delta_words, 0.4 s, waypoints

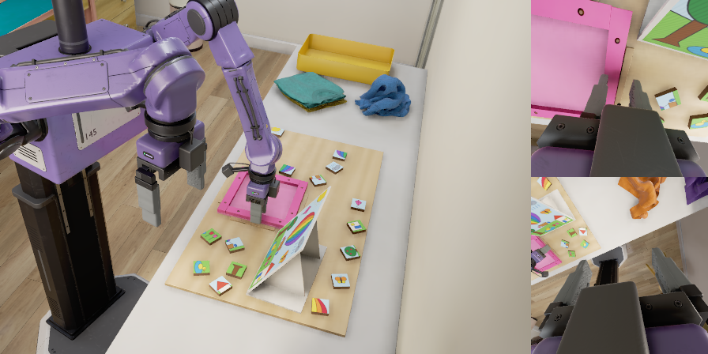R -103 527 606, 0 100 0, -53 0 -85, 94. L 46 933 1027, 0 100 0, -29 0 -96, 35. Base. Camera 1781, 4 62 78, 100 -7 0

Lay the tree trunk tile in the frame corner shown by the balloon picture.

R left 1 near 1 tipaway 0 L left 7 up 17 near 23 tipaway 0 B500500500
